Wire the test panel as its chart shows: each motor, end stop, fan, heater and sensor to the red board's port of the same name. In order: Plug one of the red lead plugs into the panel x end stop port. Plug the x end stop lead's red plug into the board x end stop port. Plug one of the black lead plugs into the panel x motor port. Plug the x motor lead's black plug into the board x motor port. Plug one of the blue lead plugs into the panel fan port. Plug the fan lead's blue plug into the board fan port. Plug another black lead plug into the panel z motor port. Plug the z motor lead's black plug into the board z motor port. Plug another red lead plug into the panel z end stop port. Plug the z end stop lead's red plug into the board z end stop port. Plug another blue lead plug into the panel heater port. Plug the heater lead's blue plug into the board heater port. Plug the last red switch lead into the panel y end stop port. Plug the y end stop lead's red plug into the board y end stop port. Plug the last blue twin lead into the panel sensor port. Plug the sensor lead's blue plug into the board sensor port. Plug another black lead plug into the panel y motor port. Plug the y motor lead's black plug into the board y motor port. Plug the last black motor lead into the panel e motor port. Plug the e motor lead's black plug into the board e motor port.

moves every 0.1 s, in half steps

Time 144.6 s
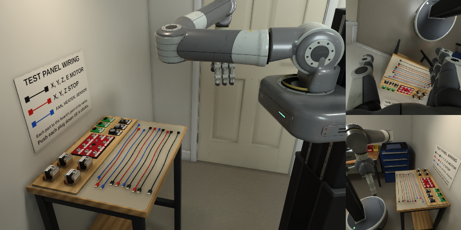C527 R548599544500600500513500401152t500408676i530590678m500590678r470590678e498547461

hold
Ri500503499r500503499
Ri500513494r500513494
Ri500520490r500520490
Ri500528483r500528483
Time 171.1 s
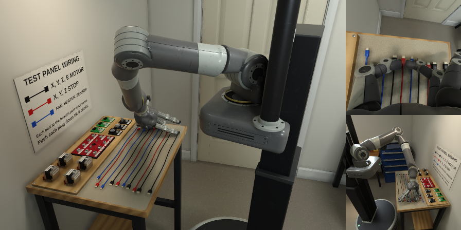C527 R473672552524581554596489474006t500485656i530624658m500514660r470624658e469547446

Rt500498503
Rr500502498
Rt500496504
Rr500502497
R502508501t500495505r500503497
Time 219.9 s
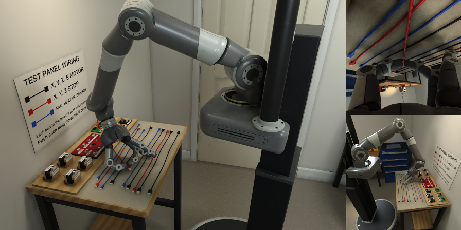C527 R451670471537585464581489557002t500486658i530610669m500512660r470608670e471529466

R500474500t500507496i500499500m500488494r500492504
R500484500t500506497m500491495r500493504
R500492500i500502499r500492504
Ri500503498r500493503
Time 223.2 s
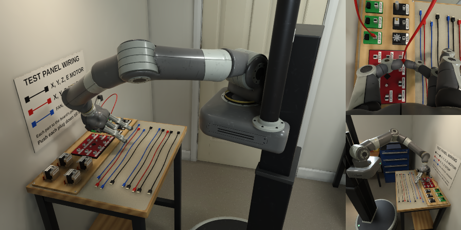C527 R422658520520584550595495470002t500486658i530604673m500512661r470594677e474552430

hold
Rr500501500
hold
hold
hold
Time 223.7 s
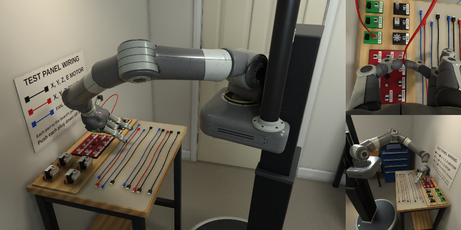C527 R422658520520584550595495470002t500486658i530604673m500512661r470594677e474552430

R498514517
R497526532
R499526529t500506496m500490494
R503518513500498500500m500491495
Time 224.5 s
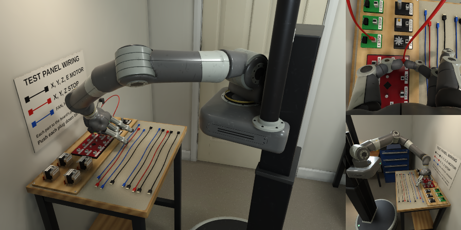C527 R421664526520584550596495471002t500486658i530604673m500512661r470594677e471556434

R499502497487500504500t500507495m500488493
R500500496476500508500t500508495m500486492
R499500493473500509500m500487493
R498500490471500508500t500506496m500490494r500499500
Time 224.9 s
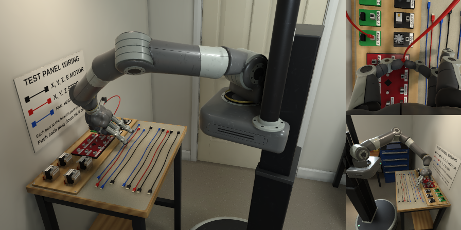C527 R421664525515591538596496472002t500486658i530605673m500512661r470594677e470548441

R498500490470500509500t500507495m500488493
R499500493473500509500t500509495m500486492r500500499
R500500496484500505500t500510494m500484491
Rt500509495m500486492r500501500
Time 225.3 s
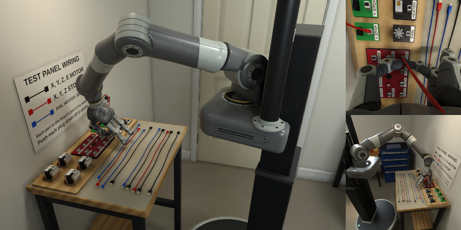C527 R421664523510597522596496472002t500486658i530605673m500512661r470593676e470539451

R499500497497500501500t500510494m500484490
Rt500511493m500482489
Rt500512493m500481488
Rt500511493m500483489
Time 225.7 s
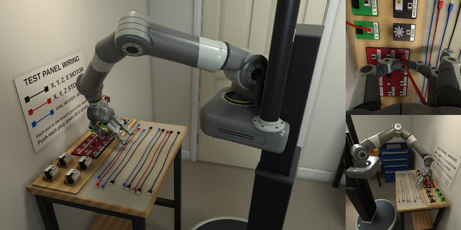C527 R421664523509597520596496473002t500486658i530605673m500512661r470594677e470538451

R500502500t500509494m500485491
R500504500t500508495m500486492
R500506500t500509494m500484491
R500508500t500511493m500482489
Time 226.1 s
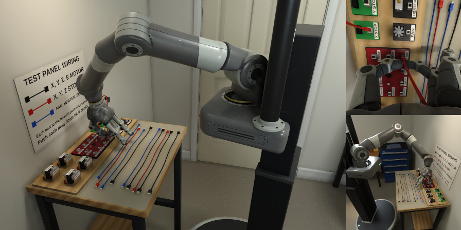C527 R421664523509597521596496473002t500486658i530605672m500512661r470594677e470539451

R500510500t500513491m500479486
R500512500t500515490m500476484
R502514501t500516489m500474482
R502516501t500518488m500471480
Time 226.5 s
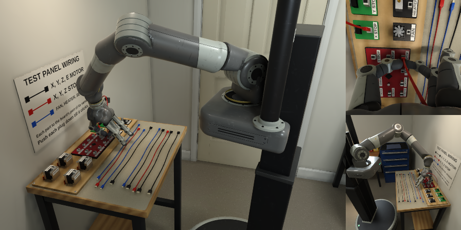C527 R421665523509597521596497473002t500486658i530605672m500512660r470594677e470539451

R502518501
Rm500471479
hold
hold
R502504501
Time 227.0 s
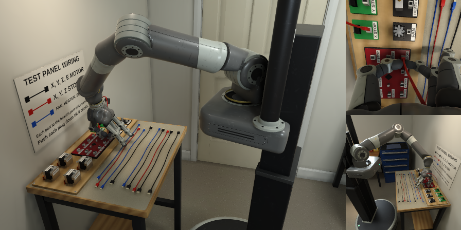C527 R421666523509597521596497473002t500486658i530605672m500512660r470594677e469540452

R502498501
R502496501
Rt500517488m500473481
Rt500514490m500478485r500499500
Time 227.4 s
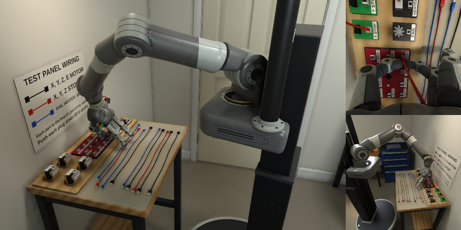C527 R421666523509597520596496473002t500486659i530605672m500512661r470594677e470540452

Rt500516489m500475482
Rt500513492i500502499m500480487
R500500500t500505497i500501500m500493496r500501500
R500502500t500499500m500501500
Rt500498500m500502500
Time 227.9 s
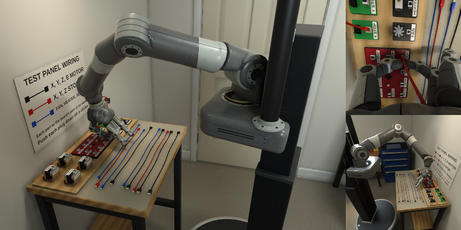C527 R421666523509597521596496473003t500486658i530605672m500512661r470594677e470540452

R500500500t500496500m500504500
R499496497t500495500m500505500
R499490493i500503498r500504498
R498476483t500498500i500511492m500502500r500517491
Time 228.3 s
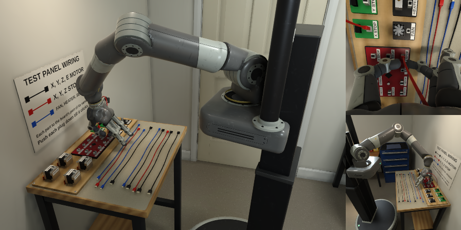C527 R421664522510597520596496472012t500481658i530605672m500517661r470596676e470539451

R500460478i500510493r500523486
R519440476i500515488m500499500r500521486
R541426476498500499500t500501500i500513490r500514490
R556418479493500501500i500509493m500499499r500509493
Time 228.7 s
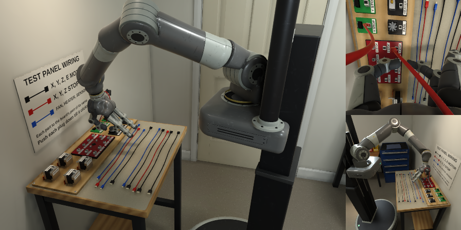C527 R425653517509598519596496473012t500481658i530615665m500516661r470619662e476529446

R561412482487500503500r500505496
R561428469479502502500i500505495r500502498
R551444450471502503500i500505496
R534470425470502502500i500505496r500501499
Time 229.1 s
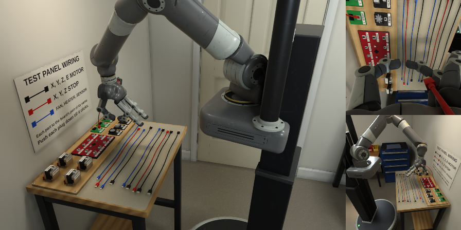C527 R438636507505600502596496473010t500482658i530621661m500516660r470622659e488509449

R518496408470502502500r500503497
R507514400470502502500i500503497
R502520400469502504500
R503522403469502504500
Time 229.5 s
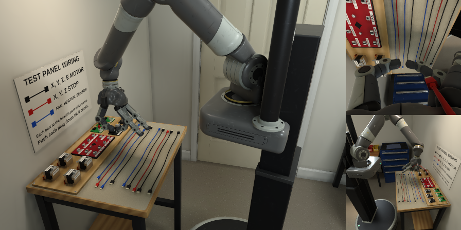C527 R439639485502598480596493473010t500482658i530624657m500516660r470622659e493503452

R502526404468502506500
R502542409468502506500
R500556417468502506500
R502570427468502506500
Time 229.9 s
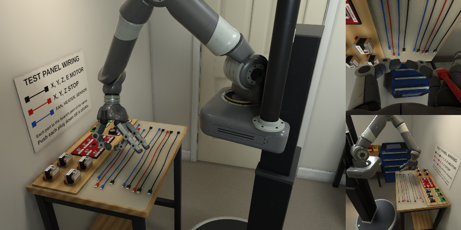C527 R439649465498591459596490473010t500482658i530625657m500516660r470622659e490505457

R502578436469502504500
R500570448479502502500
R499554459
R502536470
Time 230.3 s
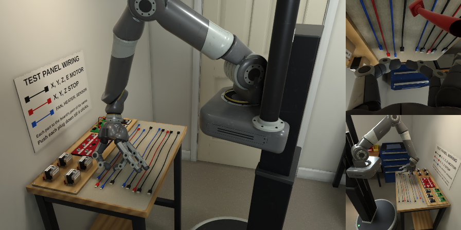C527 R439662454496585448596488474010t500482658i530625657m500516660r470622659e480515462

R500524482
R499512493499500502500
hold
hold
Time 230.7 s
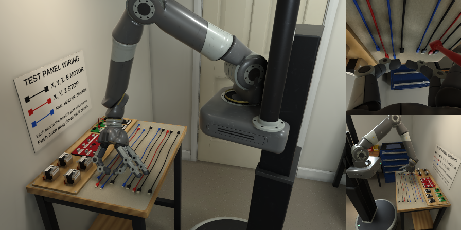C527 R439664453496585448596489474010t500482658i530625657m500516660r470622659e479518461

hold
hold
hold
hold
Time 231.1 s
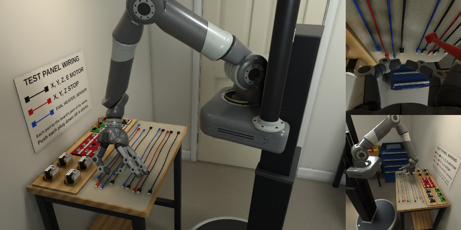C527 R439664453496585448596489474010t500482658i530625657m500516660r470622659e479517461

hold
hold
hold
hold
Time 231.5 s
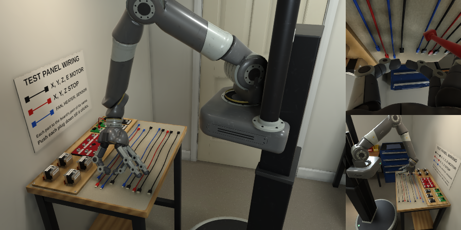C527 R439664453496585448596489474010t500482658i530625657m500516660r470622659e479517461

hold
R505500498500494500500
R513502496500488500500
R521502495500480500500
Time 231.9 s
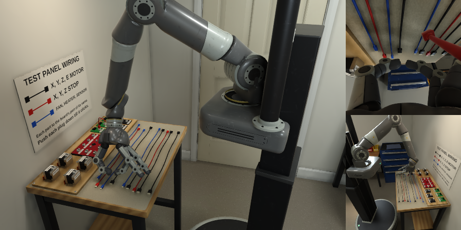C527 R441664452499585448597489480010t500482658i530625657m500516660r470622659e479518461

R526504493500472500500e498508483
R530504493500468500500
R532504494500466500500
R532504499500466500500
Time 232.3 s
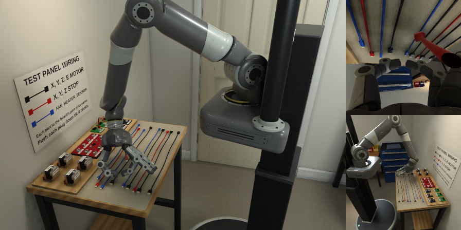C527 R448665451511585449599490504010t500482658i530625657m500516660r470622659e478519458

R531506500501466498500
R530506502501466498500
R529504504500466500500
R530504507500466500500
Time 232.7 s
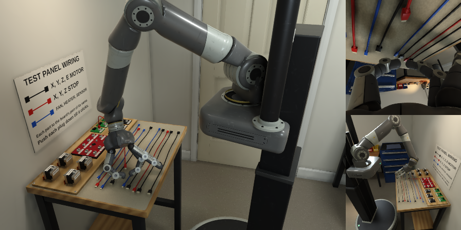C527 R455666452524585454595489530010t500482658i530625657m500516660r470622659e478521455

R531504509500466500500
R528504512500466500500
R525504513501466498500
R522504514501468498500
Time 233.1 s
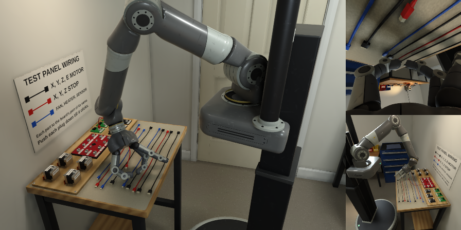C527 R462667454536585462584489553010t500482658i530625657m500516660r470622659e477523452

R520504513500470500500
R518504514500476500500
R513504514501482498500
R505502507501490498500
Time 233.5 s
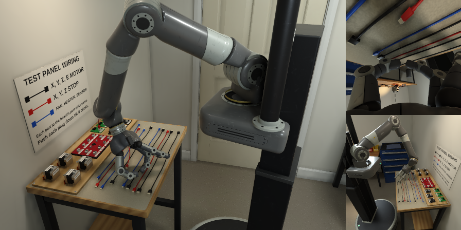C527 R465668457542585468574489567010t500482658i530625657m500516660r470622659e477524450

R502500501502496501500
hold
R500498500500500500500
R500500500
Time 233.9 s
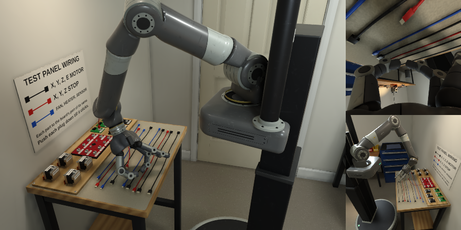C527 R465668457542585469573489567010t500482658i530625657m500516660r470622659e477524449

hold
hold
hold
hold
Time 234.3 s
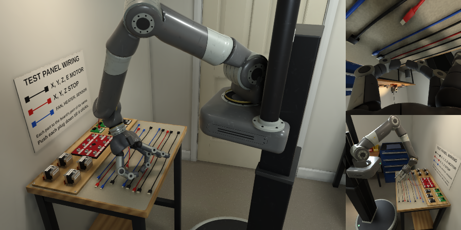C527 R465668457542585469573489567010t500482658i530625657m500516660r470622659e477524449

hold
hold
hold
hold
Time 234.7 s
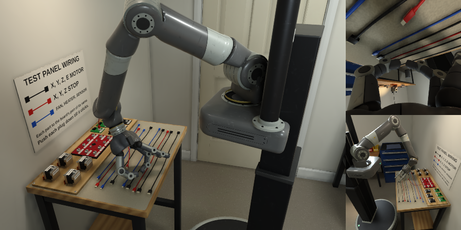C527 R465668457542585469573489567010t500482658i530625657m500516660r470622659e477524449

hold
hold
hold
hold
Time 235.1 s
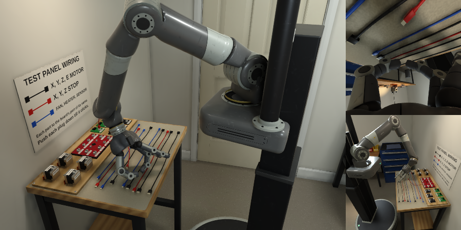C527 R465668457542585469573489567010t500482658i530625657m500516660r470622659e477524449

hold
hold
hold
hold
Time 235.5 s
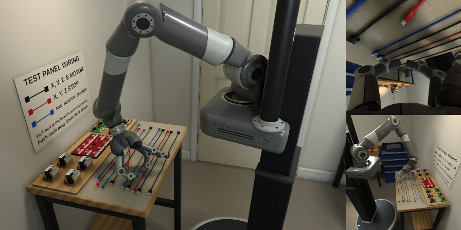C527 R465668457542585469573489567010t500482658i530625657m500516660r470622659e477524449

hold
R494488517e499498502
R486476536
R480464557
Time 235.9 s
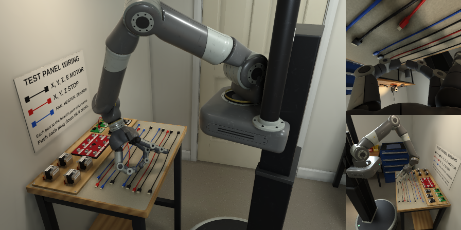C527 R463665462542585469573489567010t500482658i530625657m500516660r470622659e477523450

R474456572500502500500
R470450579502510501500
R470448581505520503500
R471446582506526505500
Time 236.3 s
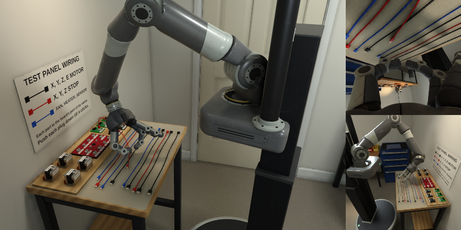C527 R457654480537587467580489559010t500482658i530625657m500516660r470622659e478519459

R473446583506528505500
R472448580506528505500
R470448579506528505500
R471448582507528504500
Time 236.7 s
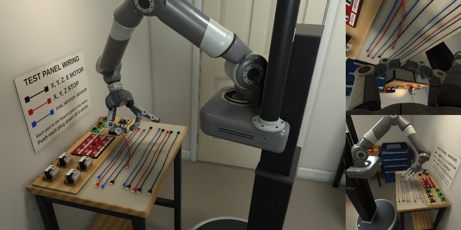C527 R450642498525590464591490539010t500482658i530625657m500516660r470622659e481512468

R471448582507528504500
R467452582506530505500
R461458581506530505500
R449472577506528505500
